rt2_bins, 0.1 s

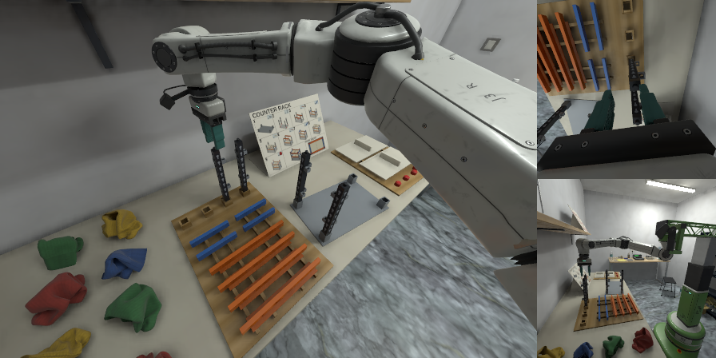R 981 -16 307, -1 0 -100, 100 10 -1, 42. Base. Head -37 43. Camera 509 145 595, 58 -44 -68, -60 -80 0

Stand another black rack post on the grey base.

0 130 128 127 129 127 126 142 128 128 128 128 128
